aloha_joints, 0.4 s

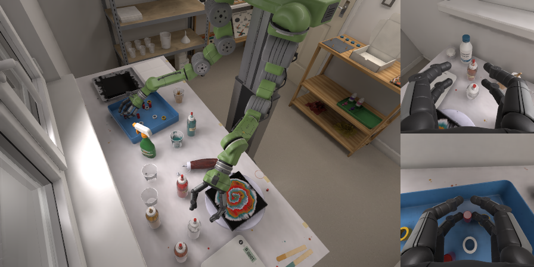R joints 24 -19 52 40 48 -30 48, 608 -352 47, 82 -5 -58, -6 -100 0, 12, tips 18 -14 147, 18 14 146, -18 16 147, -18 -16 147. L joints 27 -24 69 65 17 -64 107, 600 461 275, 73 37 -57, 45 -89 -1, 60, tips 18 38 147, 18 -38 147, -18 -38 147, -18 38 147. Torso joints 808. Base. Camera 798 661 1030, -39 -50 -77, -82 56 5
[0.469, -0.420, 1.212, 1.130, 0.302, -1.125, 1.873, 0.47, 0.018, 0.038, 0.147, 0.018, -0.038, 0.147, -0.018, -0.038, 0.147, -0.018, 0.038, 0.147, 0.416, -0.323, 0.907, 0.698, 0.842, -0.522, 0.839, 0.09, 0.018, -0.014, 0.147, 0.018, 0.014, 0.146, -0.018, 0.016, 0.147, -0.018, -0.016, 0.147, 0.808, 0.000, 0.000, 0.000]

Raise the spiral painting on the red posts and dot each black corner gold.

[0.468, -0.419, 1.215, 1.129, 0.300, -1.126, 1.874, 0.48, 0.018, 0.038, 0.147, 0.018, -0.038, 0.147, -0.018, -0.038, 0.147, -0.018, 0.038, 0.147, 0.568, -0.268, 0.889, 0.740, 1.066, -0.812, 0.668, 0.10, 0.018, -0.014, 0.147, 0.018, 0.015, 0.146, -0.018, 0.014, 0.146, -0.018, -0.012, 0.147, 0.808, 0.000, 0.000, 0.000]
